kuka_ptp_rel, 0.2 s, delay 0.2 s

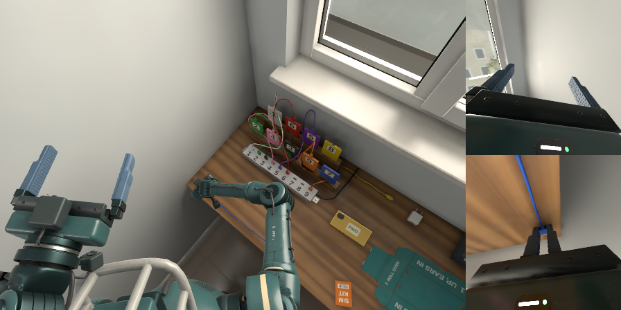R joints 71 14 -109 74 56 -37 39, 539 17 16, 38 34 -86, -65 76 1, 15. L joints 148 17 -63 98 -110 99 -122, 322 -1 802, 97 -20 -11, 22 95 21, 110. Torso joints 488. Base. Camera 120 -249 1142, 43 8 -90, -13 -98 -15

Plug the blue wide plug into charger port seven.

R: PTP_REL {A1 -0.06, A2 -0.12, A3 0.00, A4 -0.21, A5 0.05, A6 0.05, A7 -0.08}
R: GRIP(20.0)
